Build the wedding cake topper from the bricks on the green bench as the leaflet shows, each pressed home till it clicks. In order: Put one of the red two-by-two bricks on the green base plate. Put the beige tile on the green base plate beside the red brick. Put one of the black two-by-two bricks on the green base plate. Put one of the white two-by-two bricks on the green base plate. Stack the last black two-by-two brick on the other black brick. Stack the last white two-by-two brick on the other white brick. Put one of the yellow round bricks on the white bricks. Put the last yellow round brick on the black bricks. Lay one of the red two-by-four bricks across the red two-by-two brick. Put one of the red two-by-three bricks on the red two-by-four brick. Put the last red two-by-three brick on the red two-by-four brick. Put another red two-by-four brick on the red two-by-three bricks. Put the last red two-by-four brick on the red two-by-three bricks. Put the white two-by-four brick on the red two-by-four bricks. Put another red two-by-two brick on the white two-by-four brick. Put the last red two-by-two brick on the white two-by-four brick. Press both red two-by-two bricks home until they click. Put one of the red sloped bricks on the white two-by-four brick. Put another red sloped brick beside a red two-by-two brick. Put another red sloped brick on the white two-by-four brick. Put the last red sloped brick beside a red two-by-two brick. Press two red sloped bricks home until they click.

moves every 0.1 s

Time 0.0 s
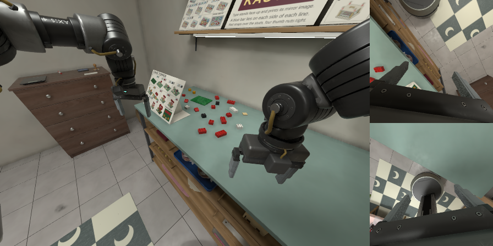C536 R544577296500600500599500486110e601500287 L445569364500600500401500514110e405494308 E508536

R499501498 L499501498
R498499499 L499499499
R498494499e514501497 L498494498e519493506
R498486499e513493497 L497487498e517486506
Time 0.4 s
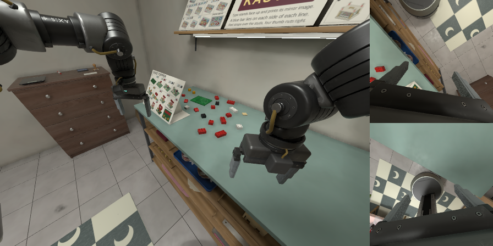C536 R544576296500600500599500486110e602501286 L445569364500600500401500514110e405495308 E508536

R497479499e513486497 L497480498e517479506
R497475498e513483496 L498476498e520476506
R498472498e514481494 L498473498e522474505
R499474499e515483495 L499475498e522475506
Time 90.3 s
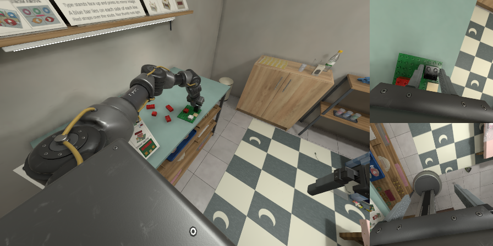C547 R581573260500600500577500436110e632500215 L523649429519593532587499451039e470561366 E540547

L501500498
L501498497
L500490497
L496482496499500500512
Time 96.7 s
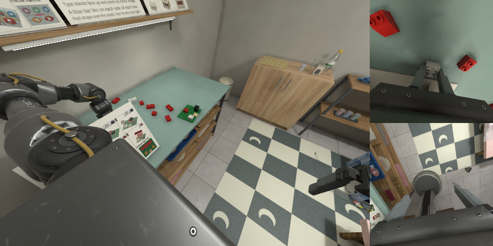C547 R581572260500600500577500436110e632500215 L403653366517598487560500580030e377549324 E540547

L509470514497486498500
L516465526494474497500
L523475538491464497500
L529489545489458497500
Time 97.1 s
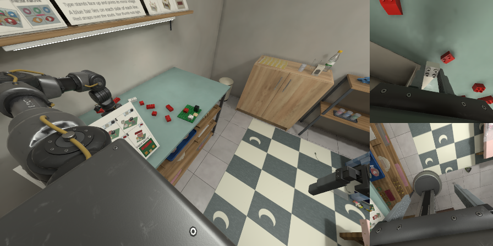C547 R581572260500600500577500436110e632500216 L408642378525596487527506596030e379549327 E540547

L534498550489457499500
L537497552492460501500
L544495548495466504500
L549495539498473506500
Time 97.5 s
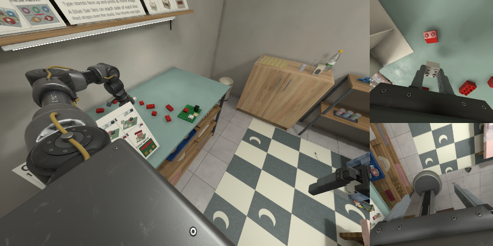C547 R581572260500600500577500436110e632499215 L420641396529595490480516597030e392553342 E540547

L557496529500478507500e538505531
L561498520500480506500
L565499514501482505500
L564501509500483504500
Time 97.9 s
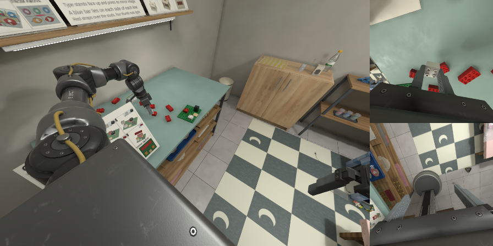C547 R581573260500600500577500436110e632500215 L443640406523597498452513587030e405555352 E540547

L565501507500484504500
L566500505500484503500
L567500503501484503500
L566500503502484503500
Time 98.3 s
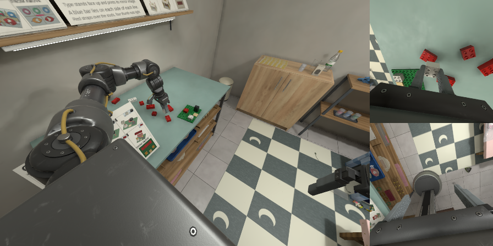C547 R581573260500600500577500436110e632500215 L472640409518598504432509573030e420557360 E540547

L567499502502484503500e548504516
L565499500503485503500
L564497496504486502500
L564498493505487502500
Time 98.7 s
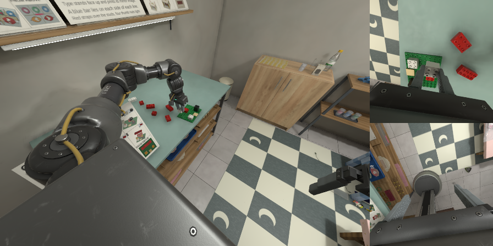C547 R581572260500600500577500436110e632499215 L497639409513599511418504557030e440558366 E540547

L554504492505489501500
L540512493505492501500
L523517495503495500500
L510516498
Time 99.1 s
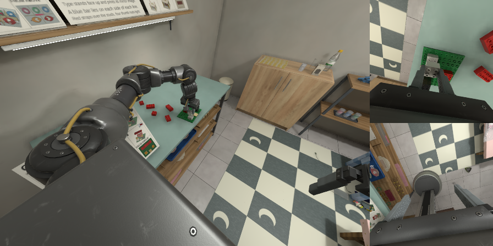C547 R581572260500600500577500436110e632499215 L511643408510598518413500549030e454561367 E540547

L502510499
L501504499
hold
hold
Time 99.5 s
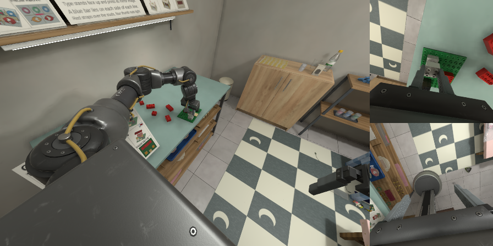C547 R581572260500600500577500436110e632499215 L512645408510598518413500549030e455563367 E540547

hold
hold
hold
L500501498
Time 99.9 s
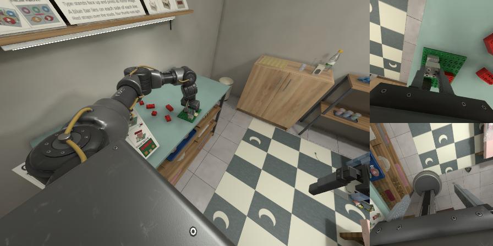C547 R581572260500600500577500436110e632499215 L512645408510598518413500549030e455562367 E540547

hold
L500501498
hold
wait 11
L501503498
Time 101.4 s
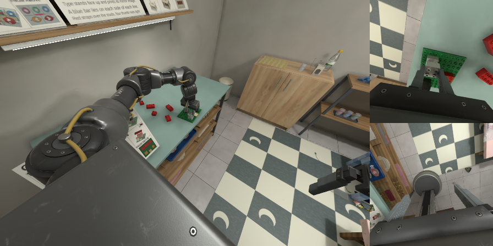C547 R581572260500600500577500436110e632499215 L511645408510598518413500549030e455563367 E540547

L501505498501499501500
L501507498
L502506499
L501506499
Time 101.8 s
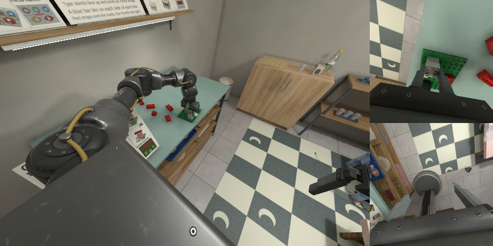C547 R581572260500600500577500436110e632499215 L512647408510598519413499549030e455564367 E540547

L501505499
L500507498
L500508499
L499509499
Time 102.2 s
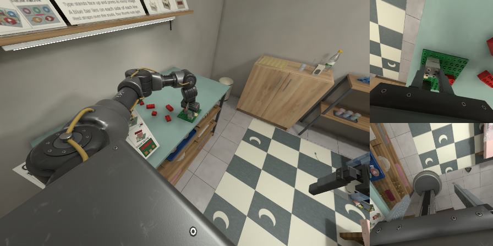C547 R581572260500600500577500436110e632499216 L512648408510598519413499549030e456565367 E540547

L499512499498500501500
hold
hold
hold
L500505498500500501500
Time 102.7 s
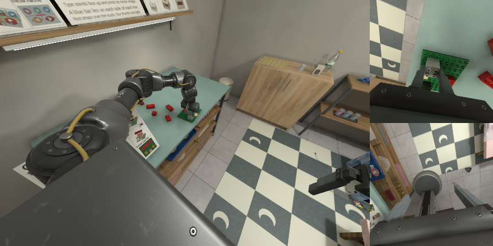C547 R581572260500600500577500436110e632499216 L511649408510598518413500549030e456565368 E540547

L500501498500500500510
hold
L501500499
hold
